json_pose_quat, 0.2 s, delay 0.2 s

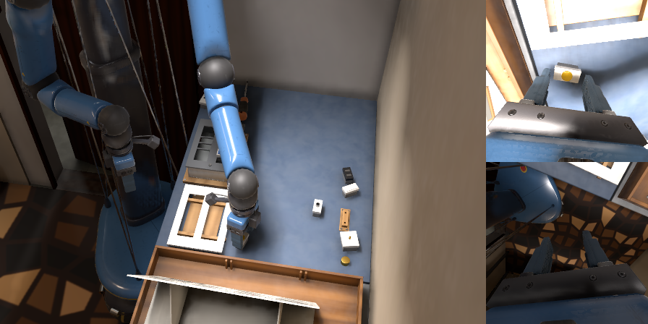R 284 -161 989, 0 0 -100, 97 -25 0, 53. L 542 42 866, 0 0 -100, -48 88 0, 56. Base. Camera 1297 -474 2214, -54 37 -75, 56 83 0
{"right": {"position": [0.284, -0.161, 0.989], "rotation": [0.000, -0.791, -0.612, 0.000], "gripper": 0.053}, "left": {"position": [0.542, 0.042, 0.866], "rotation": [0.000, 0.248, -0.969, -0.001], "gripper": 0.056}, "base": [0.000, 0.000, 0.000]}

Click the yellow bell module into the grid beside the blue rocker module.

{"left": {"position": [0.542, 0.041, 0.853]}}
